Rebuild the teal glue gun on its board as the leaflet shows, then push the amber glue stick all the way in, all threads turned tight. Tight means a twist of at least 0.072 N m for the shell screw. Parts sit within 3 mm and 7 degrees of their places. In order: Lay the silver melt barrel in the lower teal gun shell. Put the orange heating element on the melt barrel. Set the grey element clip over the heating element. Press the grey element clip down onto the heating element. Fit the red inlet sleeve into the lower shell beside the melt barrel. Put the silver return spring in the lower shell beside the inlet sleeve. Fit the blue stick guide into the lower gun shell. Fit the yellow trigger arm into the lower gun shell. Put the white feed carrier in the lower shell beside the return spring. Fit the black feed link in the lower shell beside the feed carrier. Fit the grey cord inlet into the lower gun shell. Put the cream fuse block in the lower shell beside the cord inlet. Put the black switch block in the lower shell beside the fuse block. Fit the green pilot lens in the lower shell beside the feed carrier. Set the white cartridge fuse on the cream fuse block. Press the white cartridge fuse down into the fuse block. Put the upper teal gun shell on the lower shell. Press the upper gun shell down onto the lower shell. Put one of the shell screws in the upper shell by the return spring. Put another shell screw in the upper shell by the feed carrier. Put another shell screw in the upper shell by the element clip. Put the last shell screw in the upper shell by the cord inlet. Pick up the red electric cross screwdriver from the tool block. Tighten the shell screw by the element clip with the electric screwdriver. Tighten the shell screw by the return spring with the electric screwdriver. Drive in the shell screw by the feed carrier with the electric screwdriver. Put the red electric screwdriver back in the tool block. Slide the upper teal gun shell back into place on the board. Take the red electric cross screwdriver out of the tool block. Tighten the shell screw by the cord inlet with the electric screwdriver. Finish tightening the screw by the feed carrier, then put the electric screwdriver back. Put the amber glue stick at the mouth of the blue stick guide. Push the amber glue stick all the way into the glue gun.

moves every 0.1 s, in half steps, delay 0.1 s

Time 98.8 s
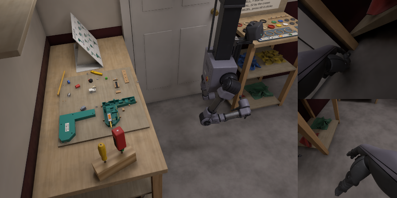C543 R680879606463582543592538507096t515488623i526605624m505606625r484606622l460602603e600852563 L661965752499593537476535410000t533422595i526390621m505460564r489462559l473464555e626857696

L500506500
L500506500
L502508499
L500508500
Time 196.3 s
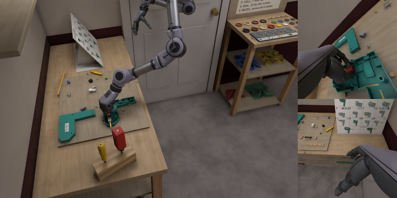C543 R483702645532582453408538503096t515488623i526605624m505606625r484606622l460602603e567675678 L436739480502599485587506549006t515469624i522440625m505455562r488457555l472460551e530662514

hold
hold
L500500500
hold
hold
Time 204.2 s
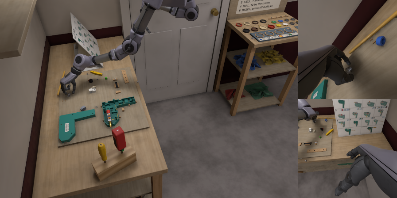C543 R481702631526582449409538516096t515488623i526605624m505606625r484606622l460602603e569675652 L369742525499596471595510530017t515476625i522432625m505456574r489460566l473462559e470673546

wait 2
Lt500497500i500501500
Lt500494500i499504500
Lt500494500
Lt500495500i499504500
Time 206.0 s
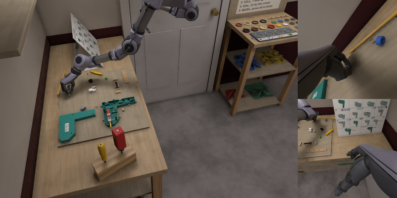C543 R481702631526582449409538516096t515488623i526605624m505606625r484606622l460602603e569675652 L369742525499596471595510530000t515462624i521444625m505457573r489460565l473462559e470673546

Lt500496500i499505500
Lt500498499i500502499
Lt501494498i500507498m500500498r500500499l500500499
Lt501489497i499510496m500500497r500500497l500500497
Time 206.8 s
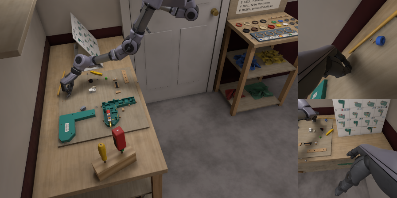C543 R481702631526582449409538516096t515488623i526605624m505606625r484606622l460602603e569675652 L369742525499596471595510530000t513455624i521450625m505456571r489460563l473462557e470673546

L500484500m500500497r500500497l500500498
L500476500m500500497r500499497l500499498
L500472500t503490496m500500497r500499497l500499498
L500484500t503497499i500503499m500500497l500499498
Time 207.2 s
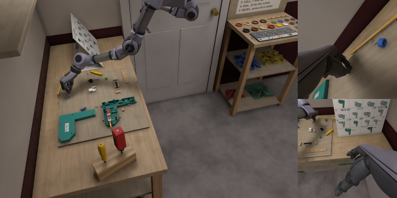C543 R481702631526582449409538516096t515488623i526605624m505606625r484606622l460602603e569675652 L369738525499596471595510530000t513455624i521450625m505456567r488459559l473462554e471674545

L500494500t503498499m500499499r500499500l500499499
Li500503499m500500501r500500501l500500501
L500500500t502497499i500503499m500500502r500500502
Lt502498499i500502499m500500502
Lt501504500i500497500m500500503r500501503l500501502
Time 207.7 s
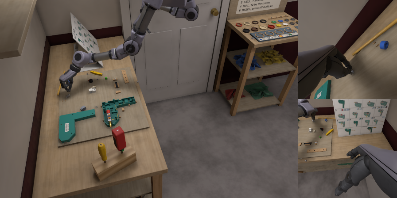C543 R481702631526582449409538516096t515488623i526605624m505606625r484606622l460602603e569675652 L369736525499596471595510530000t513457624i521449626m505456566r488458558l473461553e472674545

Lt501514501i501487501m500500506r500501505l500501504
Lt501519501i502483501m500501507r500501506l500501505
Li501486500
Ll500500502
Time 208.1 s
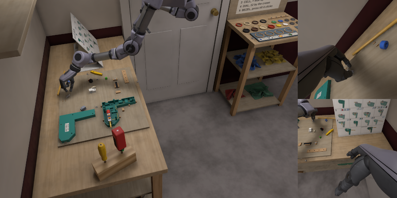C543 R481702631526582449409538516096t515488623i526605624m505606625r484606622l460602603e569675652 L369736525499596471595510530007t514469625i522437626m505456572r489460564l473462557e472674545

Lr500500501
Lt501500500i500500499
Li500501500
hold
L501498498
L503492490
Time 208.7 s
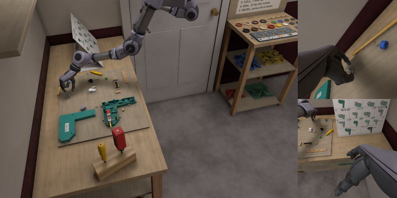C543 R481702631526582449409538516096t515488623i526605624m505606625r484606622l460602603e569675652 L369736525499596471595510530017t515476625i522431626m505457574r489460566l473462559e472674545

L506486484
L505490488
hold
hold
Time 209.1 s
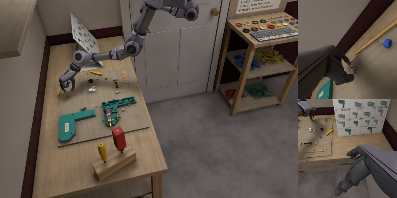C543 R481702630526582449409538516096t515488623i526605624m505606625r484606622l460602603e569675652 L370734523499596471595510530017t515476625i522432626m505457574r489460566l473462559e473675543

hold
L498498496500522500500
L495496493500542500500
L498496490500550500500
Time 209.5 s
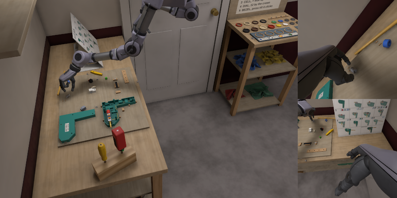C543 R481702631526582449409538516096t515488623i526605624m505606625r484606622l460602603e569675652 L370734523497596471597510524017t515476625i522432626m505457574r489460566l473462559e474675542

L495498493502550501500
L495500493502548501500
L495500493500544500500
L497502495500540500500
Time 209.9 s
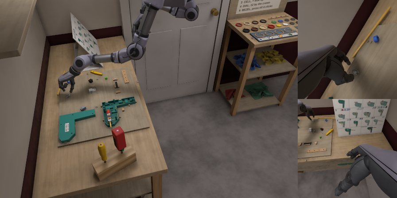C543 R481702631526582449409538516096t515488623i526605624m505606625r484606622l460602603e569675652 L368734521487596474599510487017t515476625i522432626m505457574r489460566l473462559e478675533

L498504493500536500500
L498502496500524500500
hold
hold
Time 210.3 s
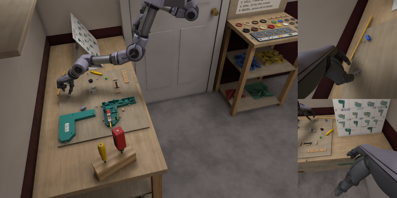C543 R481702630526582449409538516096t515488623i526605624m505606625r484606622l460602603e569675652 L368734520481595477592510463017t515476625i522432626m505457574r489460566l473462559e477673527

hold
L503514503
L506530505500498500500
L506532505
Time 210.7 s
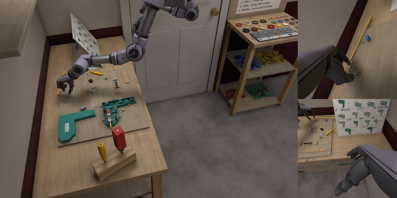C543 R481702630526582449409538516096t515488623i526605624m505606625r484606622l460602603e569675652 L368735520481596478592510463017t515476625i522432626m505457574r489460566l473462559e477673528

L503526503
L500518500
L500514500
hold
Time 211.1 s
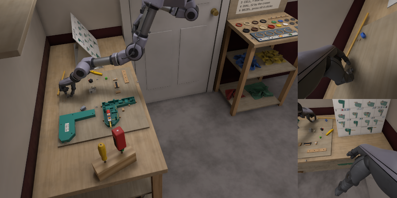C543 R481702630526582449409538516096t515488623i526605624m505606625r484606622l460602603e569675652 L368741521481596478593510464017t515476625i522432626m505457574r489460566l473462559e476674530

hold
hold
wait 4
Lt500496500i500504500
Lt500494500i500505500
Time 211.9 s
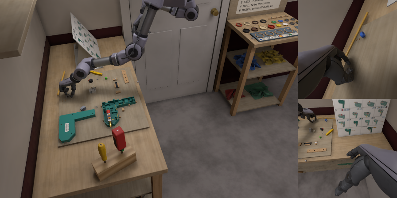C543 R481702631526582449409538516096t515488623i526605624m505606625r484606622l460602603e569675652 L368742521481596477593510463016t515476625i522432626m505457574r489460566l473462559e476674530

Lt500494500i500505500
Lt500495500i500506500
Lt500495500i500506500
Lt500495500i500506500
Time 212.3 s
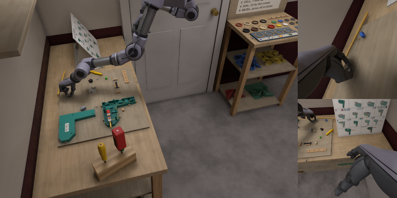C543 R481702631526582449409538516096t515488623i526605624m505606625r484606622l460602603e569675652 L368742521481596477593510463006t515469625i522438626m505457574r489460566l473462559e476674530

Lt501496499i500504499
Lt501492497i499508497m500500498r500500498l500500498
Lt501488496i499512495m500500497r500500497
Lm500500497r500500497l500500497
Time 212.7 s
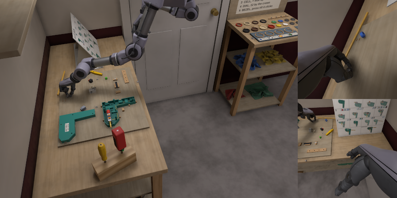C543 R481702631526582449409538516096t515488623i526605624m505606625r484606622l460602603e569675652 L368742521481596477593510464005t515468624i522440626m505457573r489460565l473462558e476674530

Lt502487496i499512495m500500497r500500497
Li499512496m500500497r500500497l500500498
Lt504487497m500500497r500500497l500500498
hold
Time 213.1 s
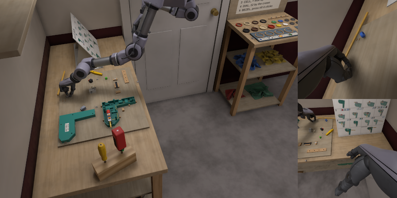C543 R481702631526582449409538516096t515488623i526605624m505606625r484606622l460602603e569675652 L368742521481596477593510463003t513467624i522440626m505457569r489460561l473462555e476674530

Lt504488497m500500497r500499497l500499498
L502498501
L502490501m500500497r500499498l500499498
L500480500
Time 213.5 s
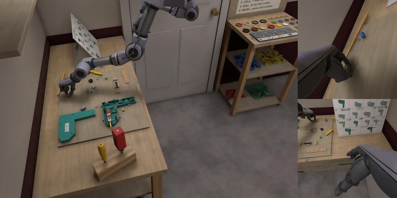C543 R481702631526582449409538516096t515488623i526605624m505606625r484606622l460602603e569675652 L369741521481596477593510463003t514467624i522441626m505457566r488459558l473461553e476674530

L498472499m500499498r500499498l500499498
L500476500
hold
hold
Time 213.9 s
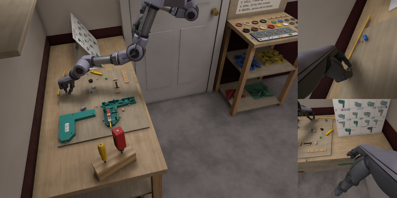C543 R481702630526582449409538516096t515488623i526605624m505606625r484606622l460602603e569675652 L369736521481595477593510463003t515467624i522441626m505456563r488458556l472460551e478674529

hold
hold
L515470492500494500500
L537444482500486500500
L567444465500474500500
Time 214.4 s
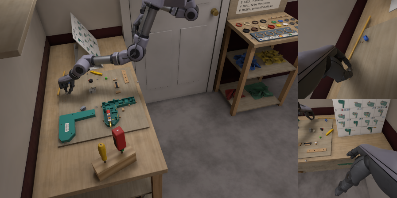C543 R481702631526582449409538516096t515488623i526605624m505606625r484606622l460602603e569675652 L370734521481596477593510465003t515467624i522441626m505456563r488458556l472460551e480674527

L589456455500464500500
L604468449500460500500
L609478446500458500500
L608490445501456498500
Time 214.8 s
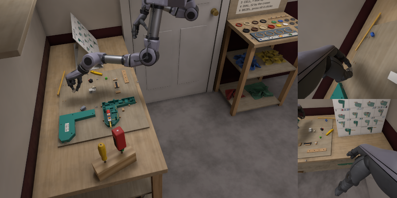C543 R481702631526582449409539516096t515488623i526605624m505606625r484606622l460602603e569675652 L388723512487595473599510488003t515467624i522441626m505456563r488458556l472460551e498675516

L609500443501456498500
L612510443500456500500
L611518445498456499500
L604530447498458499500
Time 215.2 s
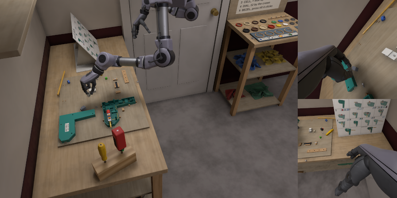C543 R481702630526582449409539516096t515488623i526605624m505606625r484606622l460602603e569675652 L411723500495596471597511520003t515467624i522441626m505456563r488458556l472460551e517669504

L593542450498462499500
L572556462500470500500
L544556480500482500500
L521538491
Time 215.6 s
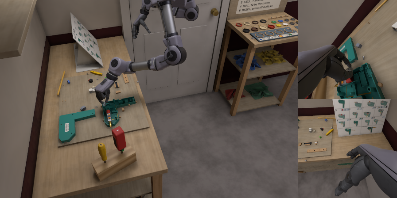C543 R481702630526582449409539516096t515488623i526605624m505606625r484606622l460602603e569675652 L431731490504596471588511546003t515467624i522441626m505456563r488458556l472460551e529664501

hold
hold
hold
L499506502501498498500
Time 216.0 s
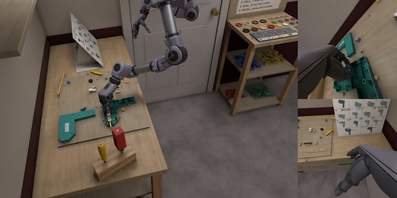C543 R481702630526582449409538516096t515488623i526605624m505606625r484606622l460602603e569675652 L434736489505595471587511549003t515467624i522441626m505456563r488458556l472460551e530665503

L499512502
L500512500
L501506496
L500502494
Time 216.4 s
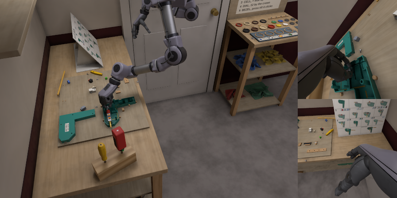C543 R481702631526582449409538516096t515488623i526605624m505606625r484606622l460602603e569675652 L434738489506596471586510549003t515467624i522441626m505456563r488458556l472460551e529666504

L501502496
hold
L501504498t503492498i499509497m500499499r500499500
Lt503491498
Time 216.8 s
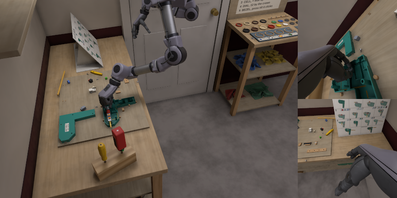C543 R481702631526582449409538516096t515488623i526605624m505606625r484606622l460602603e569675652 L434738488506596471586510549003t515467624i522441626m505456563r488458556l472460551e529666503

L500504500
Lt502490497i499510497
Lt502489496i499511496
Lt503488496i499512495
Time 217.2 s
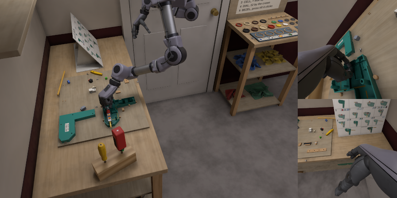C543 R481702630526582449409538516096t515488623i526605624m505606625r484606622l460602603e569675652 L434738488505596471586510549004t515467625i521441626m505455562r488457556l472460551e529666504

hold
Lt502491498i499509497
Lt501497499i500503499
Lt500501500i500499500
hold
Li500499500
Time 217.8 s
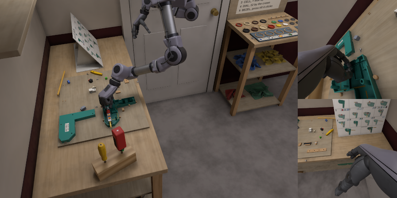C543 R481702630526582449409538516096t515488623i526605624m505606625r484606622l460602603e569675652 L434739488505596471586510549006t514468624i522440626m505455562r488457556l472460551e529666504

Lt500501500i500499500
Lt500503500i500497500
Lt501506500i501493500m500501503r500501503l500501502
Lm500502507r500503506l500501504
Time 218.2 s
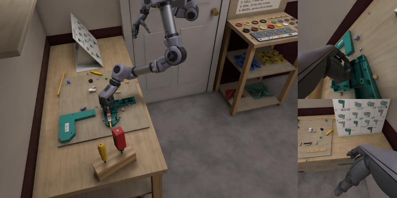C543 R481702631526582449409538516096t515488623i526605624m505606625r484606622l460602603e569675652 L434739488506596471586510549009t514471624i522437625m505455562r488457556l472460551e529666504

Lt500502500i500497500m500502508r500503507l500501504
Lm500500507r500501506l500501505
Lt500499500m500500505r500500504l500501504
L499498502i500501500l500501503
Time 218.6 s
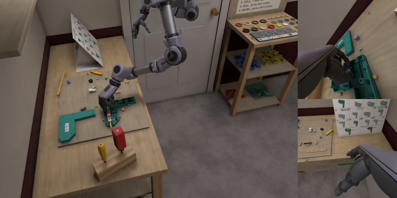C543 R481702631526582449409538516096t515488623i526605624m505606625r484606622l460602603e569675652 L434739488506596471586510549014t515474624i522433625m505457572r489460564l473462557e529666504

L499490502r500500502l500500502
L500480500l500500501
L501468498
L500462500
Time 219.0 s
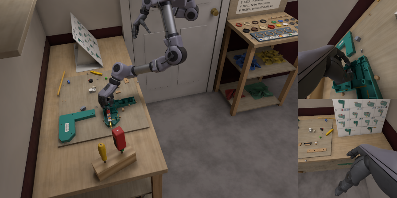C543 R481702631526582449409538516096t515488623i526605624m505606625r484606622l460602603e569675652 L434736488506596471586510549013t515473624i522434625m505457574r489460566l473462559e529665503

L500474500
L500490500
hold
hold
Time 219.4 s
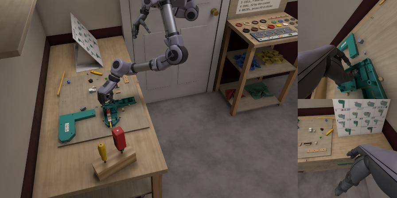C543 R481702631526582449409538516096t515488623i526605624m505606625r484606622l460602603e569675652 L434731488506596471586510549013t515473624i522434625m505457574r489460566l473462559e530663499

L475488520503510500500t500502500i500498500
L448476545506522500500t500504500i500496500
L423478566508530497500t500504500
L412486578511534496500
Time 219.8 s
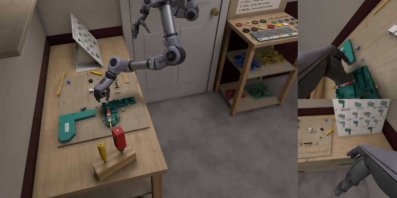C543 R481702630526582449409538516096t515488623i526605624m505606625r484606622l460602603e569675652 L427728494503596473591508540017t515476624i522431625m505457574r489460566l473462559e527664500

L403490586511536496500i500499500
L404494584510538498500
L404498581511538499500
L403500583513538498500
